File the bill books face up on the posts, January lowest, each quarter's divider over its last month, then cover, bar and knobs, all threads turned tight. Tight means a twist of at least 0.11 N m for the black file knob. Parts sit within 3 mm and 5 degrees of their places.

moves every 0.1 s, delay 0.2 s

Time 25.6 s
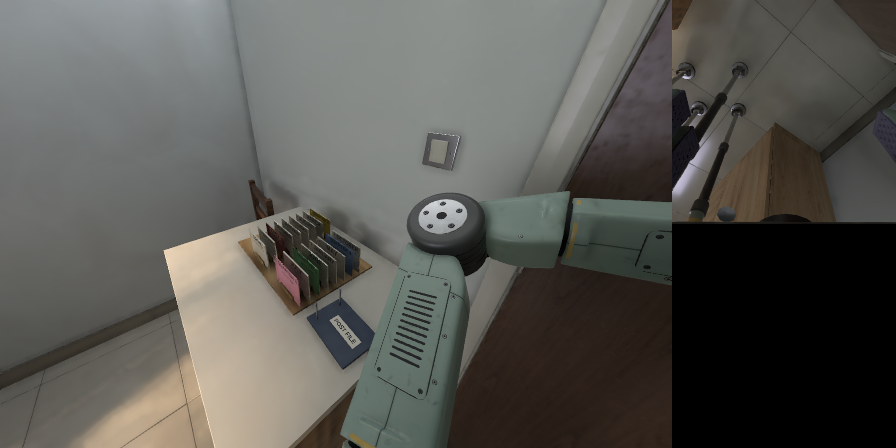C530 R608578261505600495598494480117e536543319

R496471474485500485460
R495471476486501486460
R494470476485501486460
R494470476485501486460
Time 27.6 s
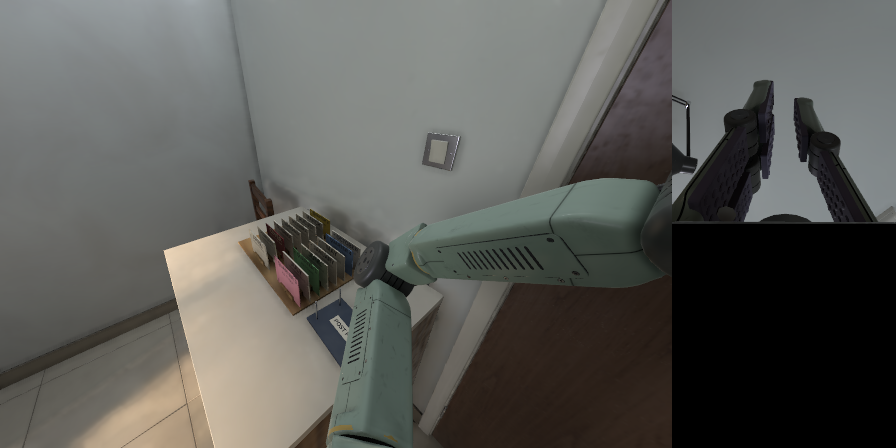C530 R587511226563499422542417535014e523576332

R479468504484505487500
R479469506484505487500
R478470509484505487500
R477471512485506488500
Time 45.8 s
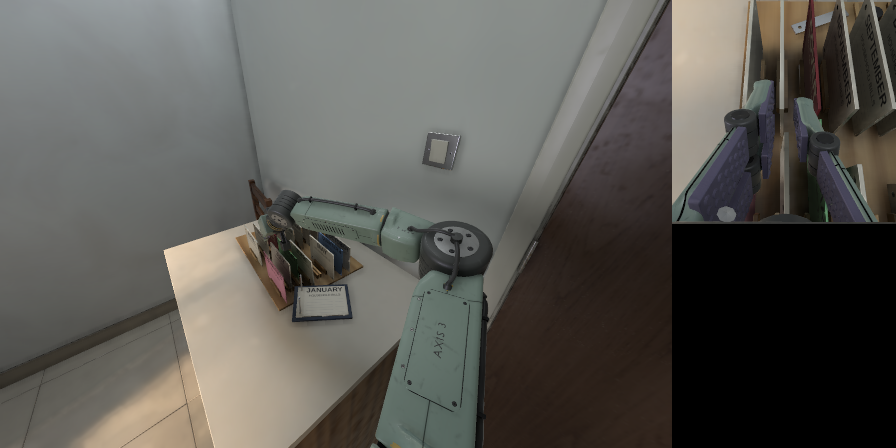C530 R443598408456566561581500558014e545555320

R491510511
R483519520500500501500
R483525522
R488524517e484513511
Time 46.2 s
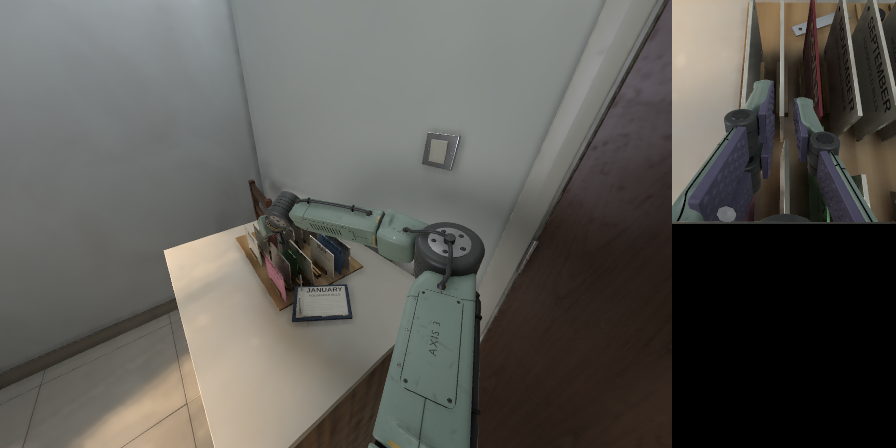C530 R439602412456566561581500559014e541559323

R493517510501500500500
R496511506
R498506503
hold
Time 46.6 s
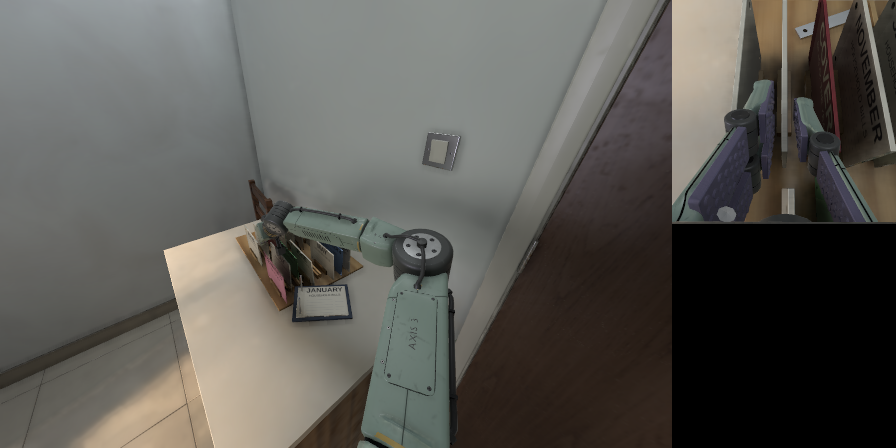C530 R436610417456565561581500559014e536563326

hold
R501500500500500500486
hold
R500500500
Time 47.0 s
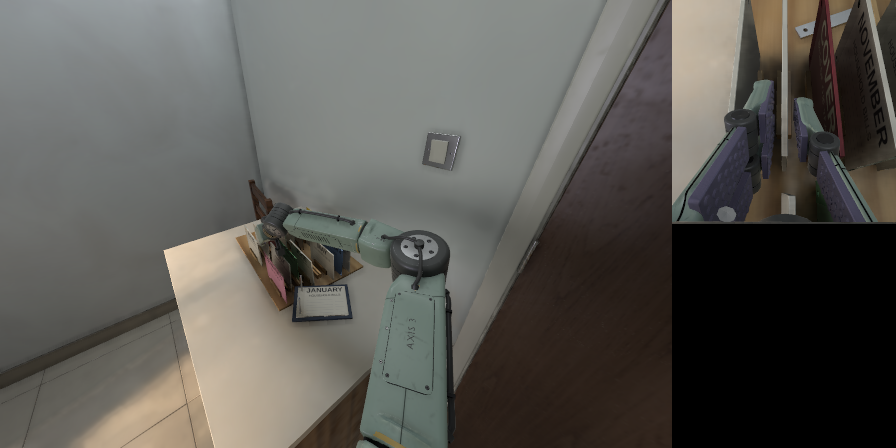C530 R436611417456565561581500559014e536564327

hold
hold
hold
hold
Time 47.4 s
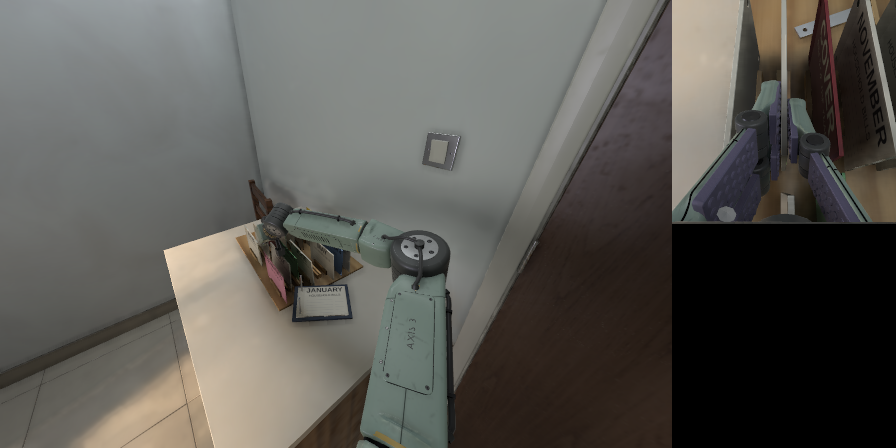C530 R436611417456565561581500559003e536564327

hold
R500499500
R500492500
R500483500
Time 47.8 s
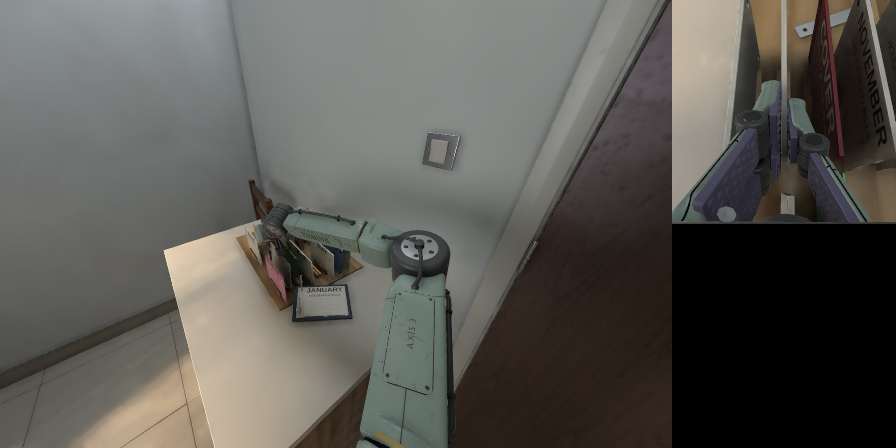C530 R436610417456565561581500559003e536564327

R500471500
R500462500e498483496
R501457500e497479495
R500453500e496480495
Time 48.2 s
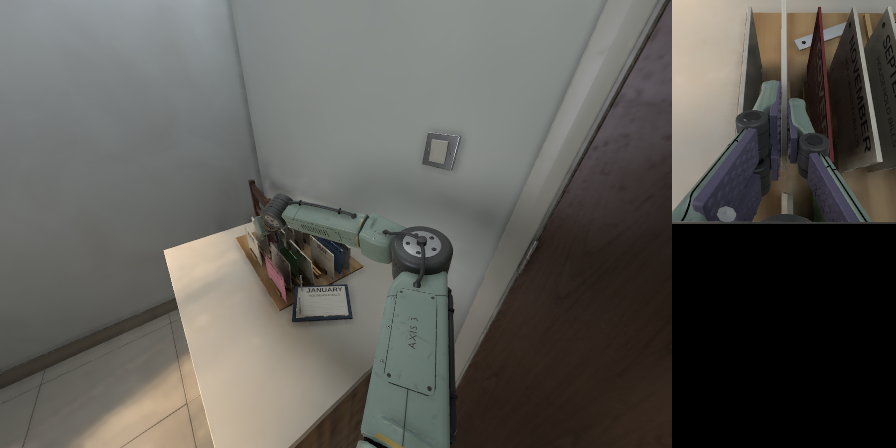C530 R436600417456565561581500559003e535560326

R500454500e495482496
R500457500e495489498
R500473500
hold
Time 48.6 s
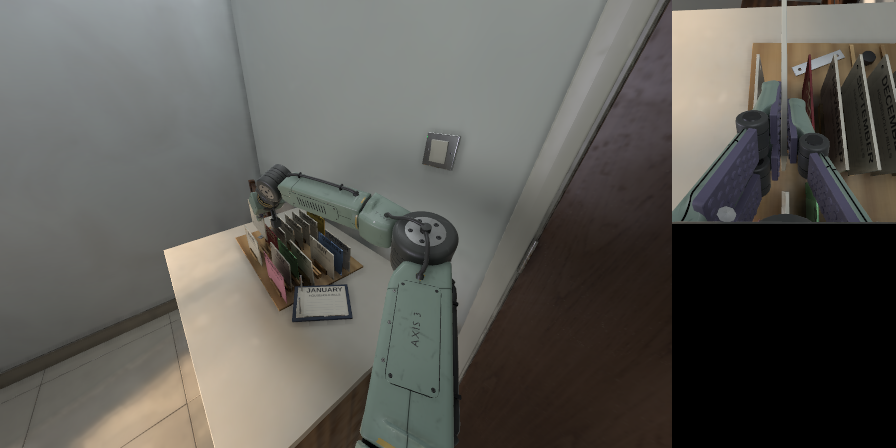C530 R436581417456565561581500559003e533552324

hold
hold
hold
hold
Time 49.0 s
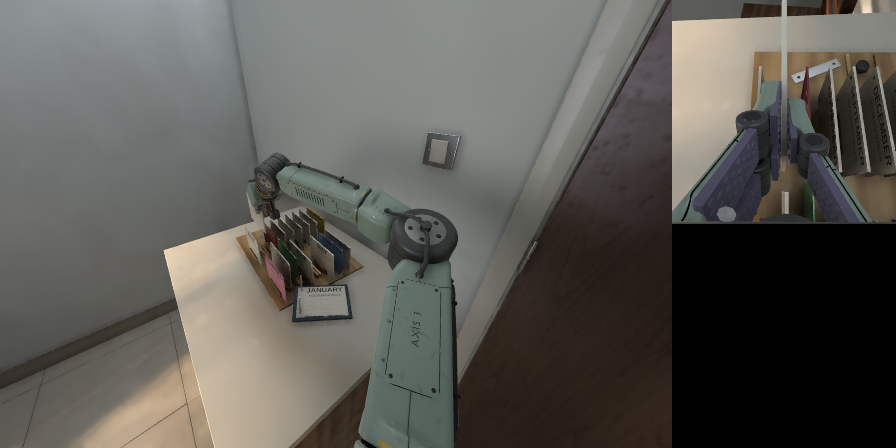C530 R436579417456565561581500559003e533552324

R515495486495500506500
R531490472490501512500
R542488464488501516500e554512476
R541491463488501516500e551514474
R541494463488501515500e549519472
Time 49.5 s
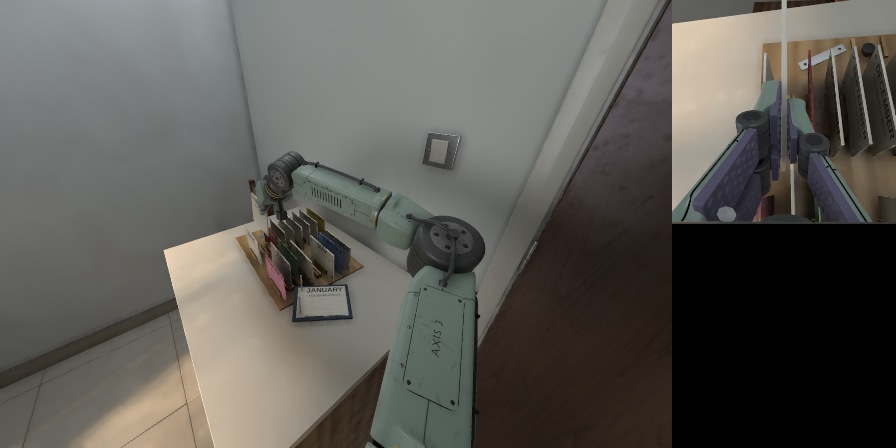C530 R446576408447565555581517557003e547555318

R542496462487501515500e546524471
R543498461487500516500e545530468
R541500462488500515500
R541503463488501515500
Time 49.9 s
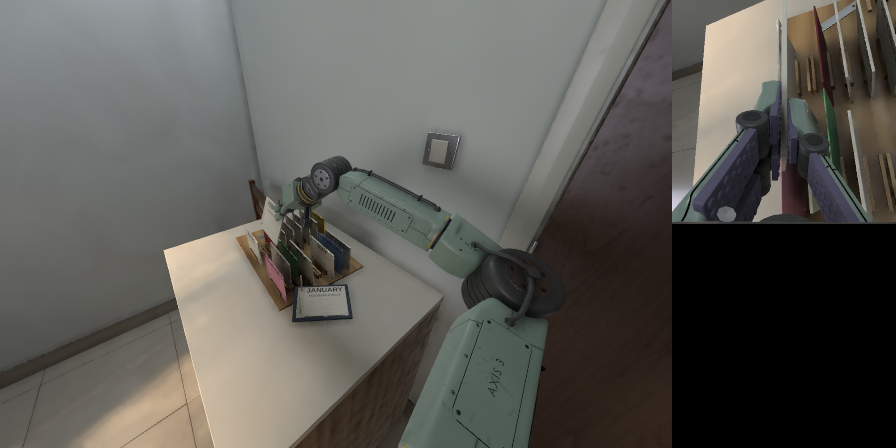C530 R465574390433559544573547549003e566564306

R541505463488501514500e533536462
R541508463488500515500e530539459
R541510462488500515500
R541513463488500515500
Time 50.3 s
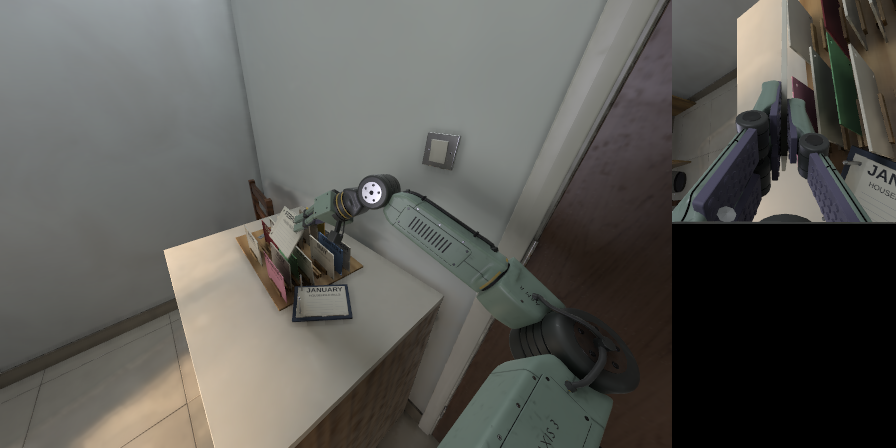C530 R480575377423552538564566540003e581579290

R541516463487501515500e516546455
R540519464487501516500e511547453
R538521466487500516500e505546455
R536525467487500516500
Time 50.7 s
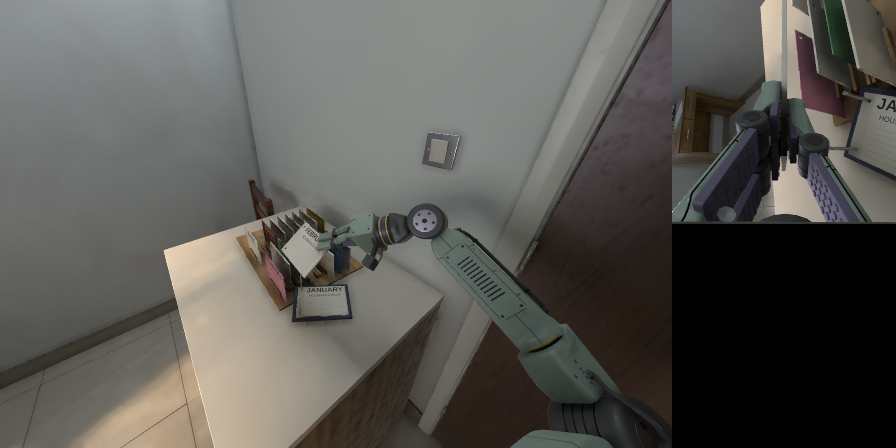C530 R497582362414540531548584526003e588598272

R533527469488500515500
R531531471488501515500
R528533474488500515500e487539462
R526537477487500515500
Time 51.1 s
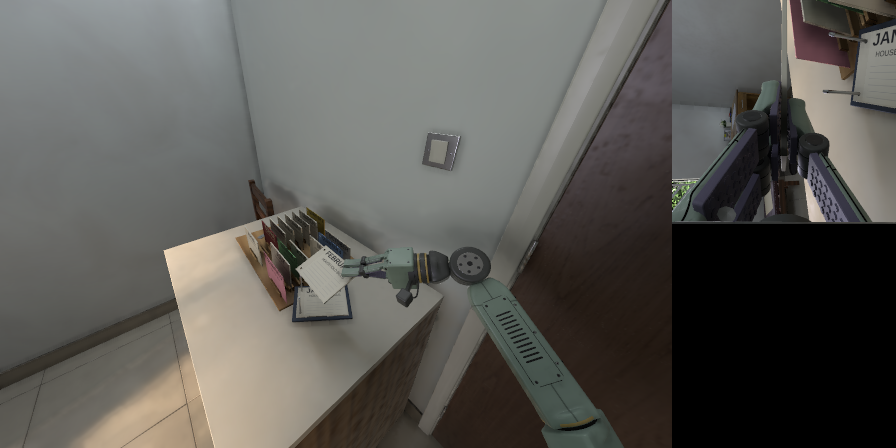C530 R511593349407524527528595510003e585618253

R523539480488500514500
R516536486491500511500
R508528492494500507500e488517486
R503516497e496506493
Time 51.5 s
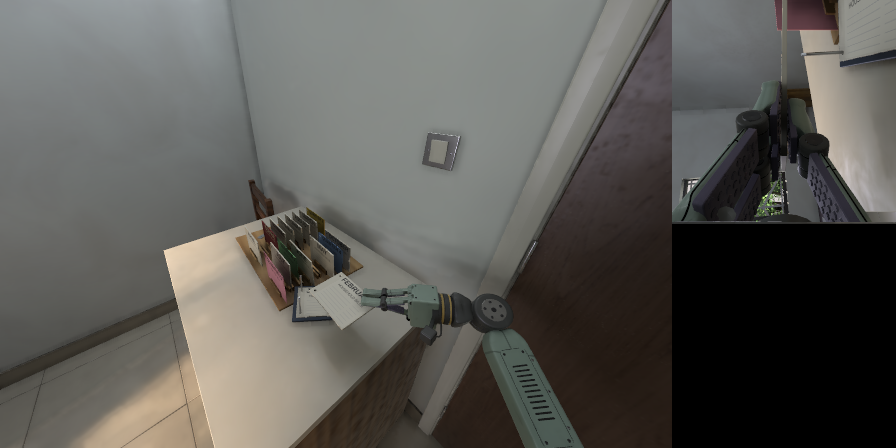C530 R521609341404508525507600494003e578633241

R501506499
hold
hold
R501498493500503500500
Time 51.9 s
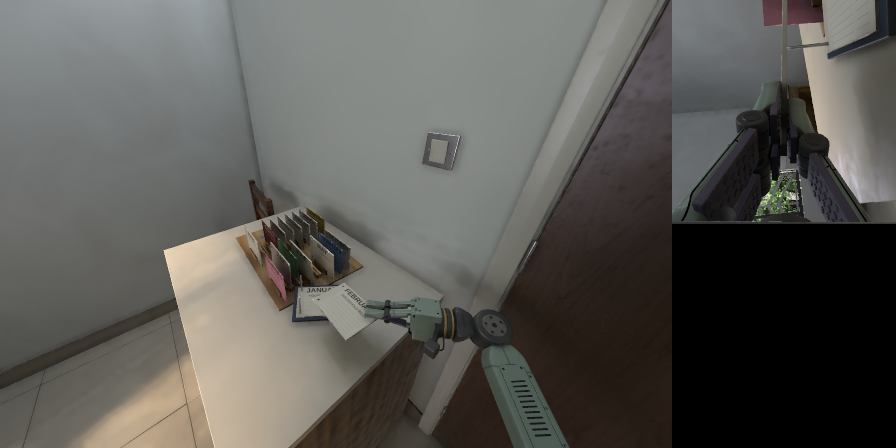C530 R521612340403508525506600492003e577634239

R502496487500505500500
R503499485500506500500
R502502487500504500500
R501503492
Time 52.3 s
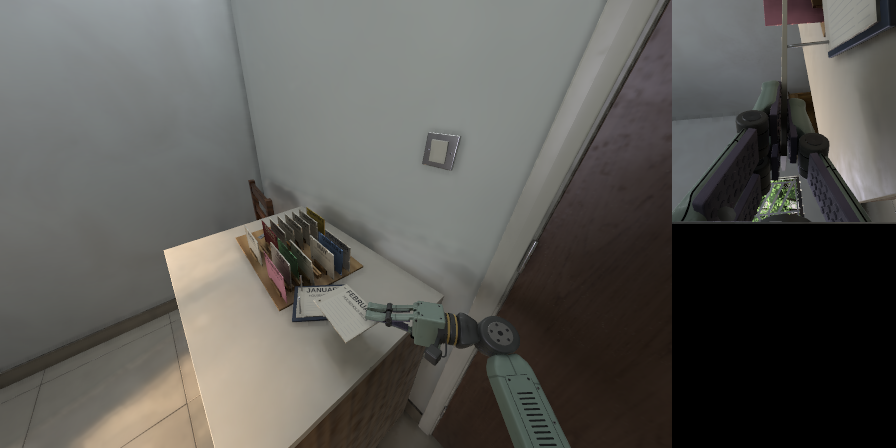C530 R522612336405508532506600492003e575636232

R501501497500501500500
hold
hold
R496501504499498501500
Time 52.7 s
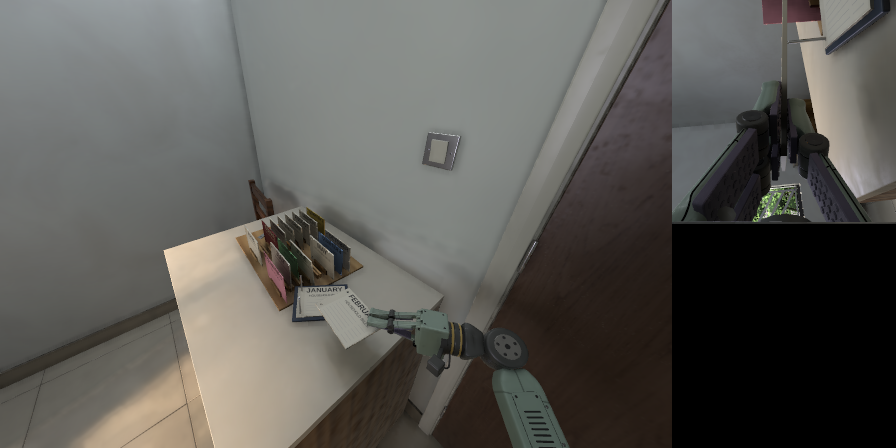C530 R522612334406508533505600492003e573637229

R494502507
R495503506
R498504503500500500500
R500505500
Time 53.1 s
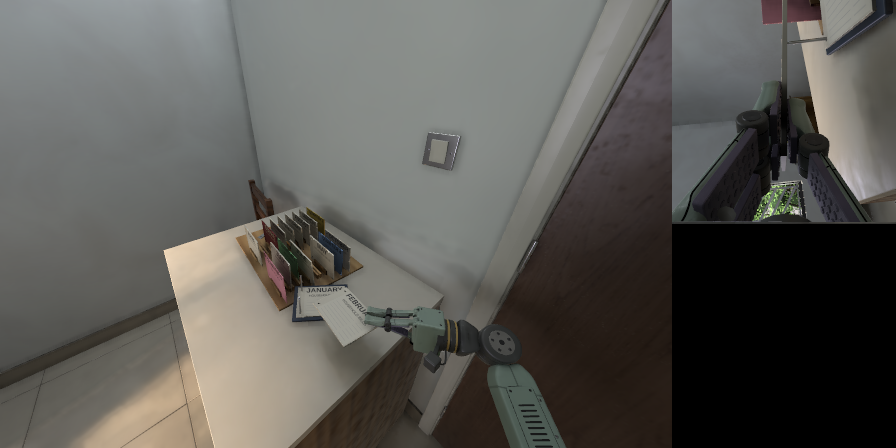C530 R520613336405507531505599491003e574637232

R500508500
R500512500499500500500
R500514500498500499500e500500498
R500510500e501498498
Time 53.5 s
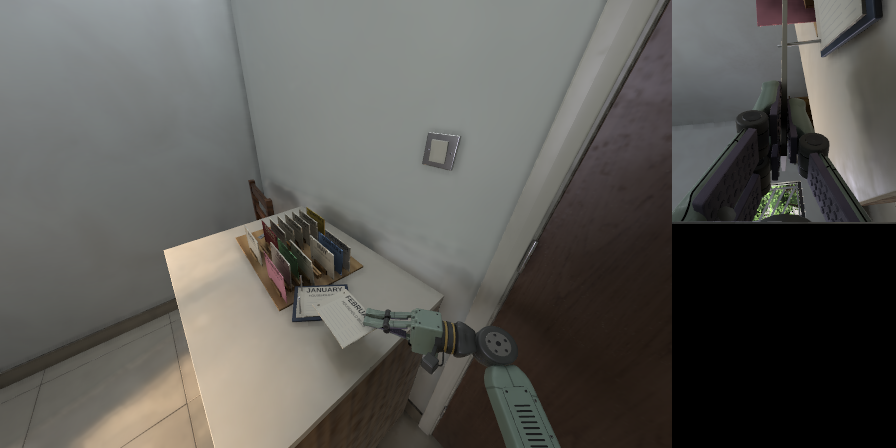C530 R520616336405508531505599490003e572639231

hold
hold
hold
R500510500499500499500
R500519500497500498500
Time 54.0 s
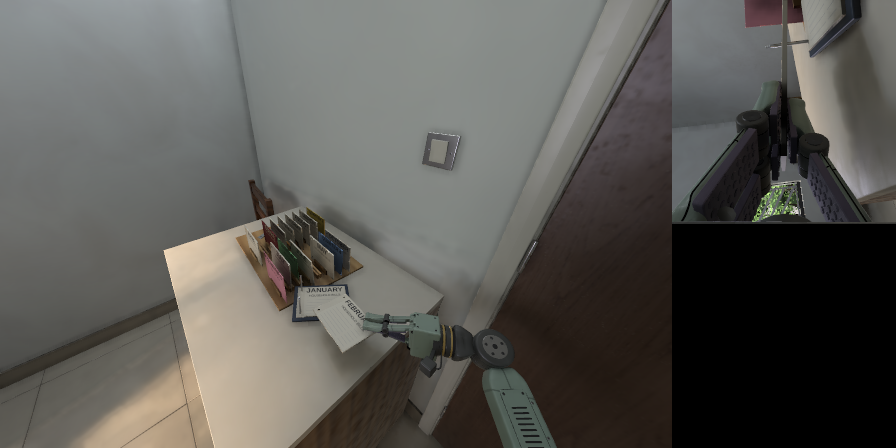C530 R520619336405509531506599489003e573638231

R500521501497500498500
R500516501497500499510
R500509500498500499508
hold
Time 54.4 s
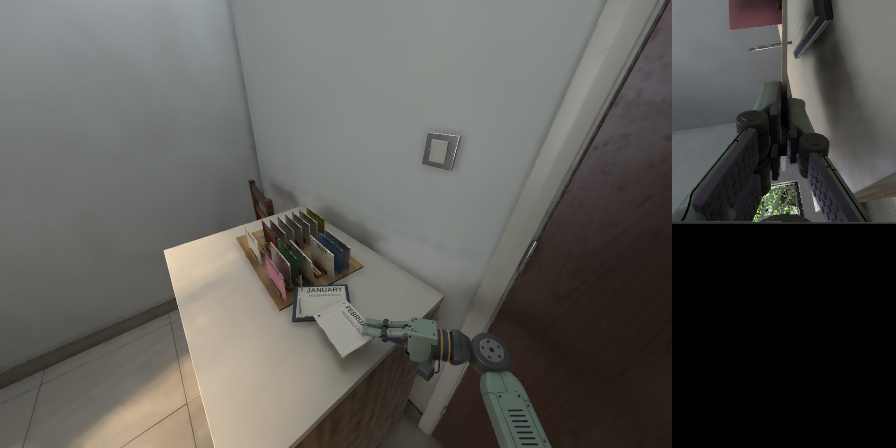C530 R520626336406512530508599485004e571640230

hold
R501500500
R508499498
R515497496e504494497
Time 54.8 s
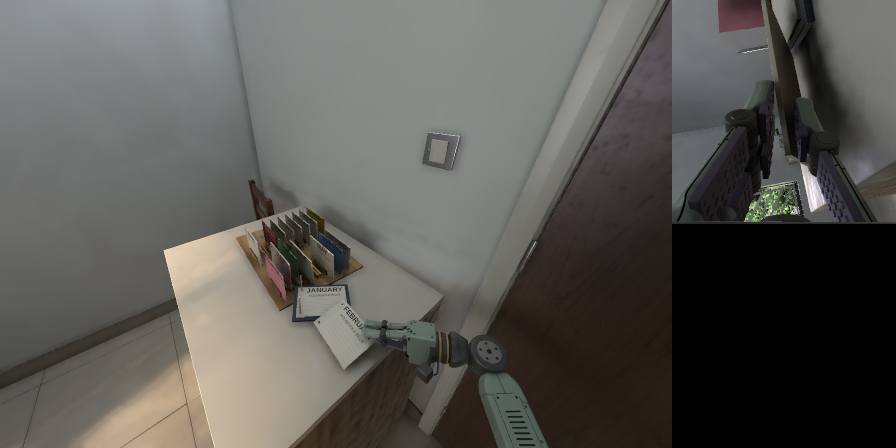C530 R520627336406513530509598485014e572640230

R519492501503499497500e509489503
R517487510505499494500e514485513
R503481525508498490500e519480528
R488477538511498486500e521475541
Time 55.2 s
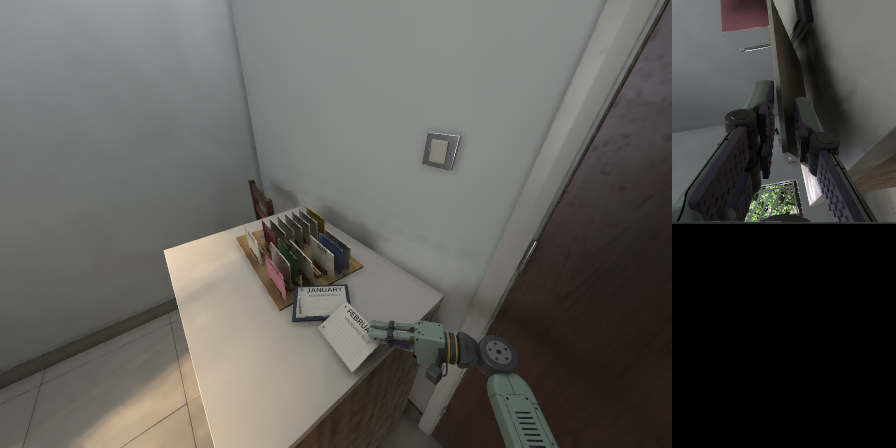C530 R527624337406516530513598488014e575636232

R480474545512497485500e520471549
R479472547513498485500e517467551
R480473547513498485500
R480473547513498485500
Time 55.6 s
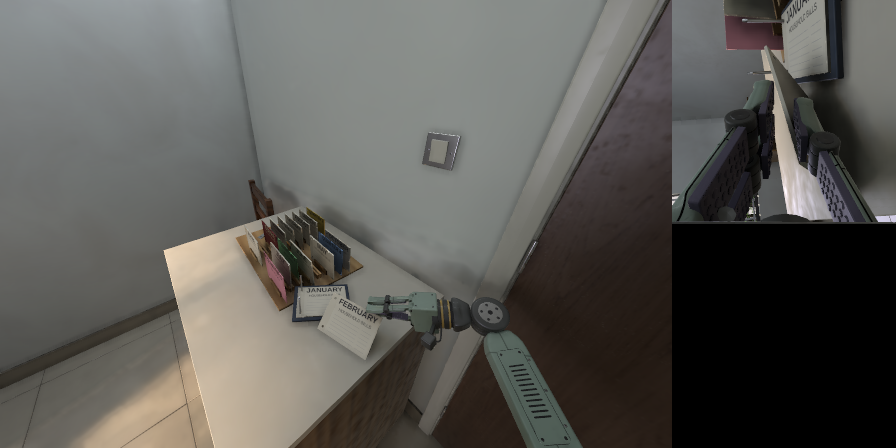C530 R521614354409530529533594505014e583623251

R479473548513498485500
R480474548513499485500e500461548
R479475549513499484500e496458548
R480477548513499484500e491460546
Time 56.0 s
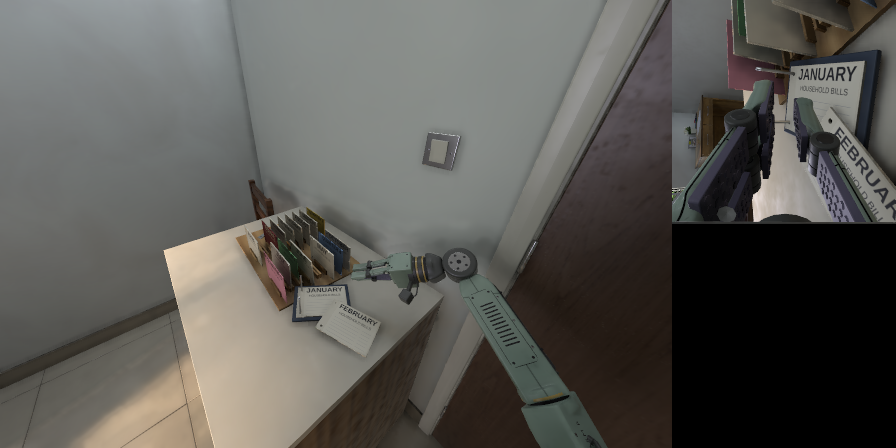C530 R514604371415542532549584520014e585608272

R480479548513498485500e486463545
R480482548513498485500e483464542
R480485547513498484500
R480488547514499484500
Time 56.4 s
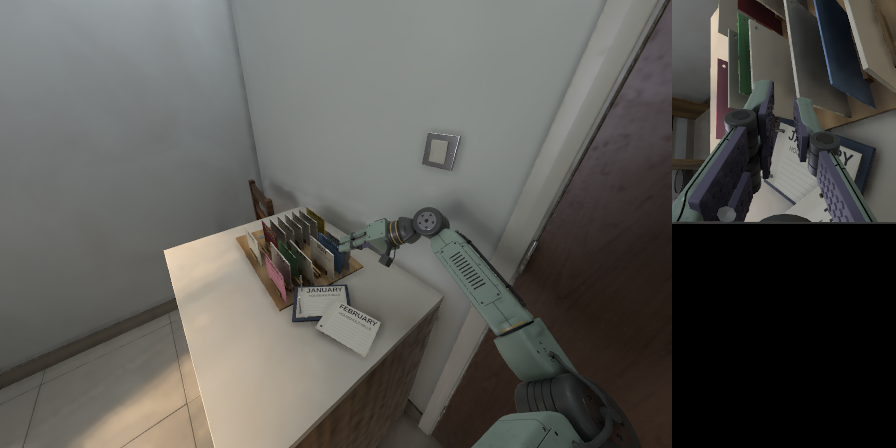C530 R504594394426555538567564538014e580592291

R480492546514499485500
R479496546513498484500e473477531
R480500545513498484500e472478529
R481504543513498484500e471482527
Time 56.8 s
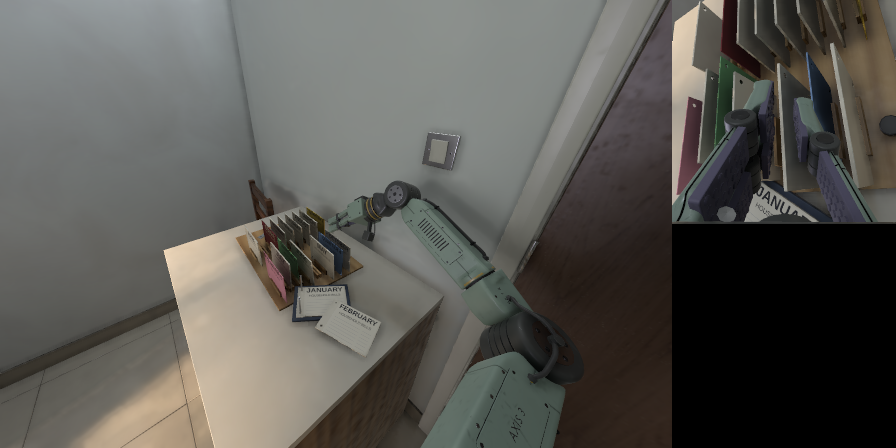C530 R497590410436562546576543549014e569582306

R481510542513498484500e471489524
R481515540513499484500e471493523
R483520534511499487500e475499519
R486521527508499491500e480502514
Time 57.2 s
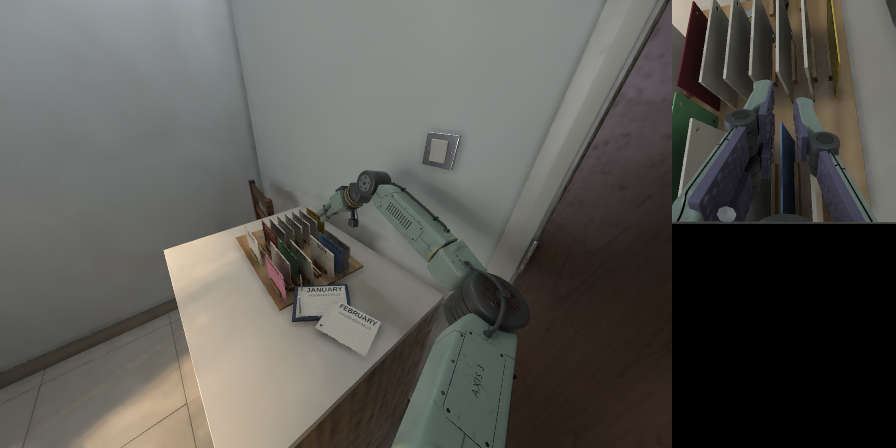C530 R488592428448566554580516558014e556576317

R492515515505500495500
R497507506
hold
hold
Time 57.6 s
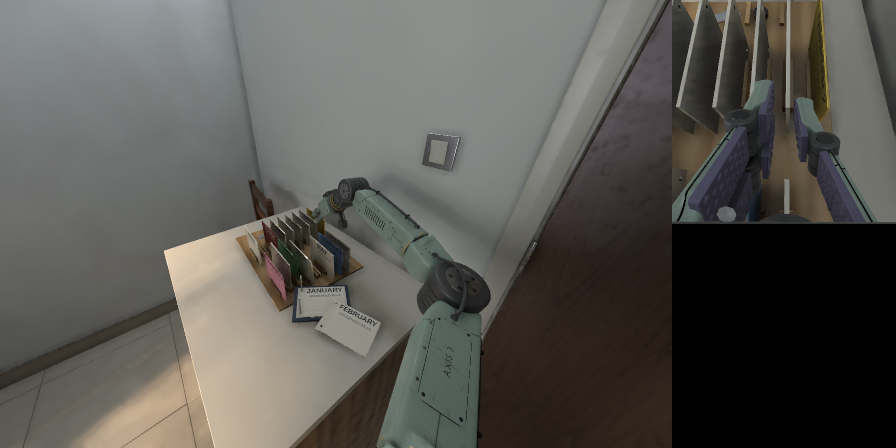C530 R483599437455566560580501559014e551577321

hold
hold
R500501500
hold
R500501500
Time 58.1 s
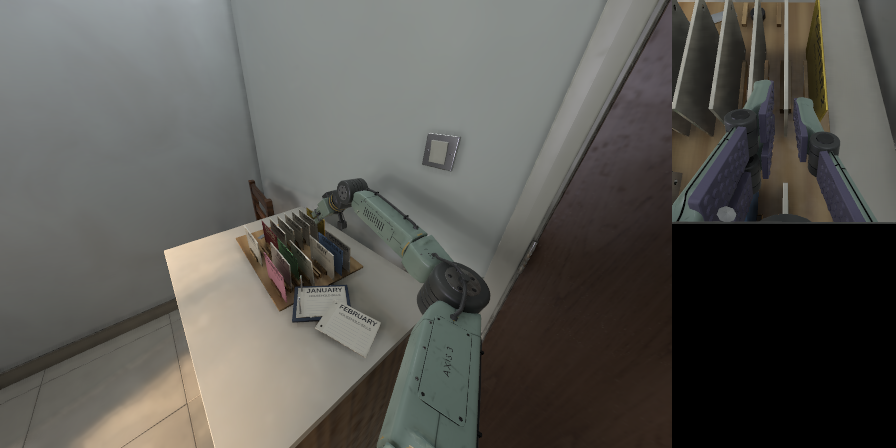C530 R483599437455566561581500559014e551577321

hold
hold
R497510506
R494519513501500499500
R490526516
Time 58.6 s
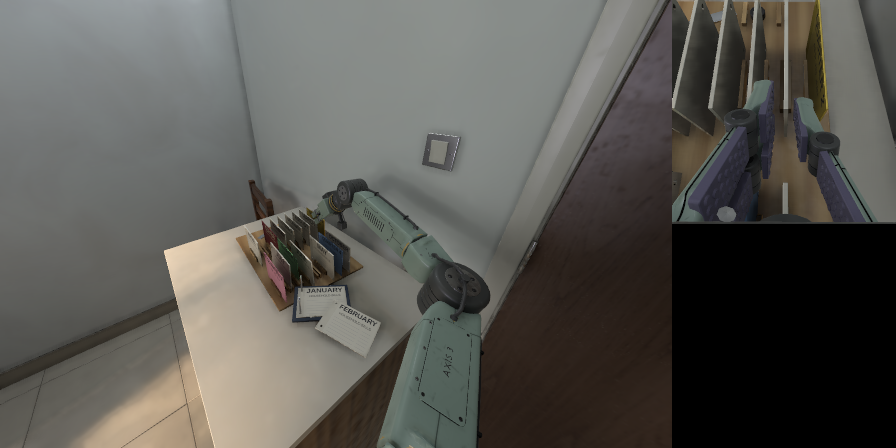C530 R483600438455566561581500559014e550578322

R490524514
R493517509
R496511506
R498505503
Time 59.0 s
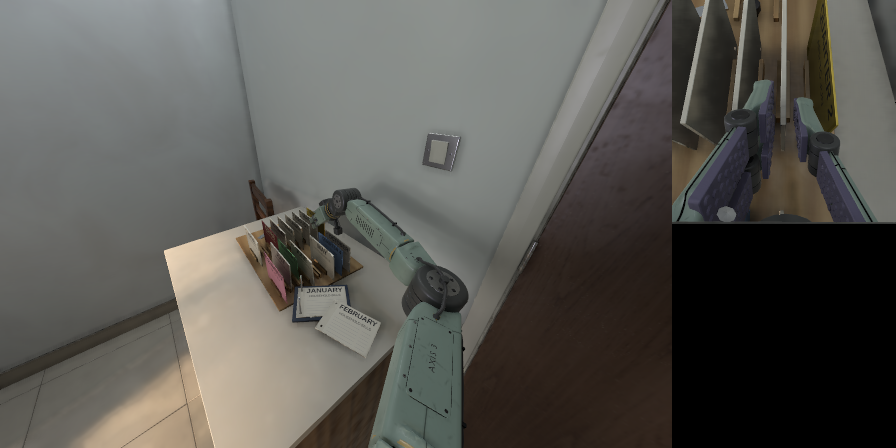C530 R480610444456566561581499559014e544583325

hold
hold
R500500500500500500486
hold
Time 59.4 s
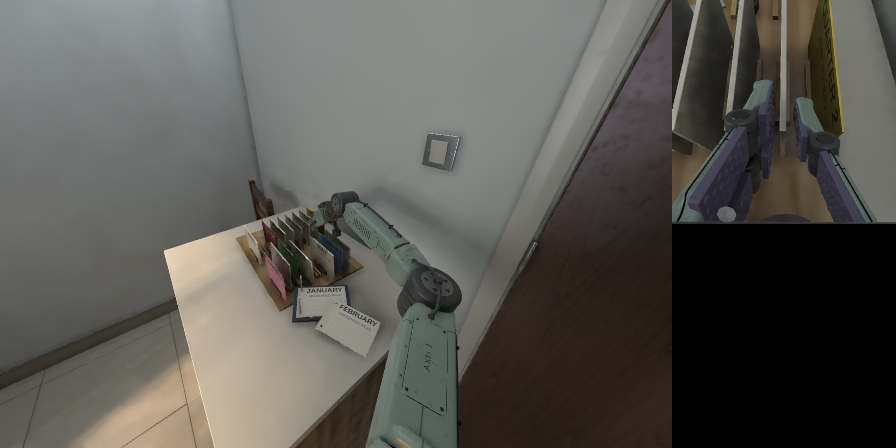C530 R479611444456565561581499559014e543584325

hold
hold
hold
hold
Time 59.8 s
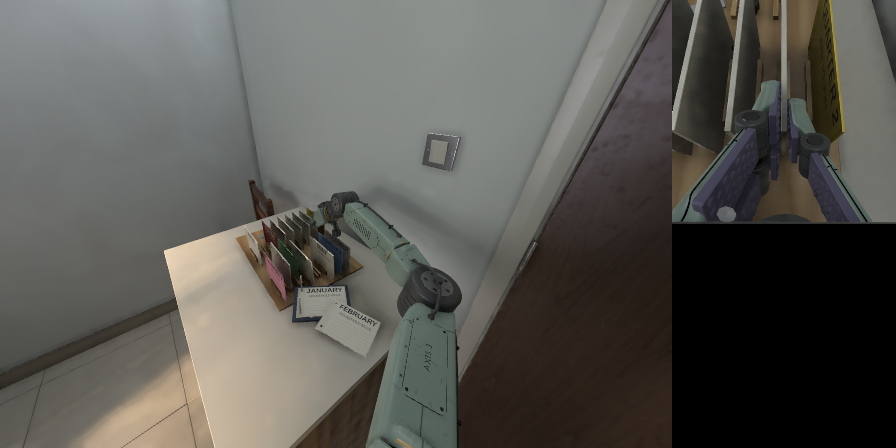C530 R479611444456565561581499559003e543584325

hold
hold
R501498500
R501492500
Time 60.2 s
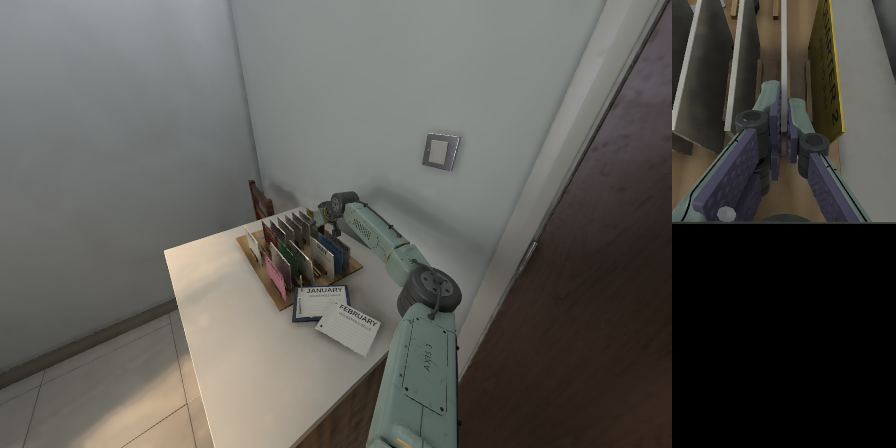C530 R479611444456565561581499559003e543584325

R500483500
R500470500e497481502
R500461500e496475501
R500456500
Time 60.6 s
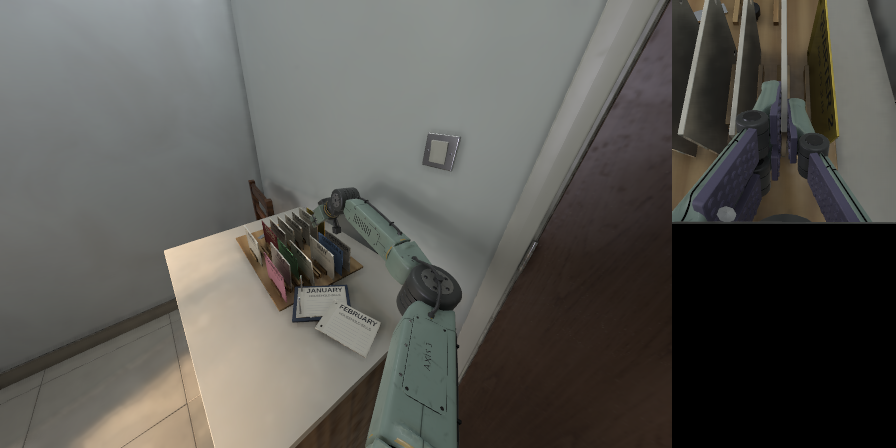C530 R479605444456566561581500559003e543580326

R499454500
R499454500
R500457500
R499473500
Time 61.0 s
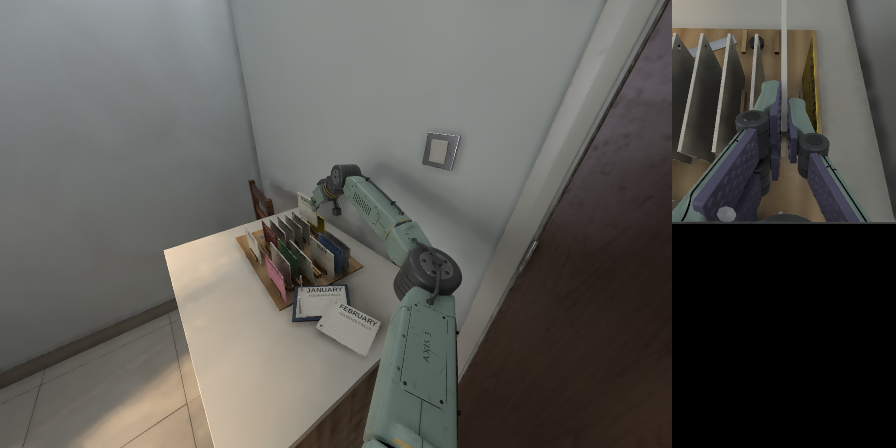C530 R479583444456566561581499559003e539570326

R500490500
hold
hold
R508500479495501507500e524502490
